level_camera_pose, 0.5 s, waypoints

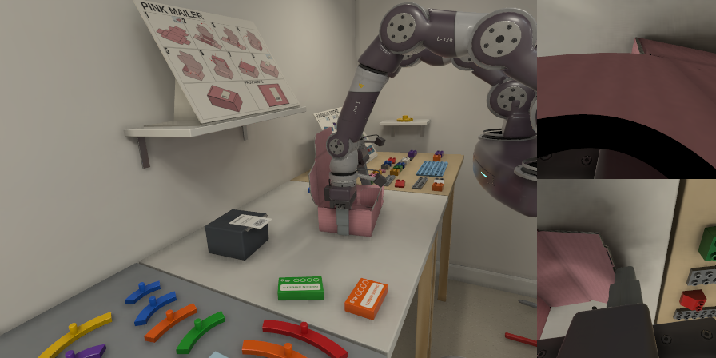R 315 345 1099, 23 97 -12, 46 1 89, 0. L 168 366 785, 0 100 0, 42 0 91, 14. Base. Camera 1181, -2 27 96, 100 8 0
R579586525523597488546501589000 L542592446500600500542500591014 B500500500

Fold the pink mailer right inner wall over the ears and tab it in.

R576577516493595469541531586016 L542593446500600500542500591010
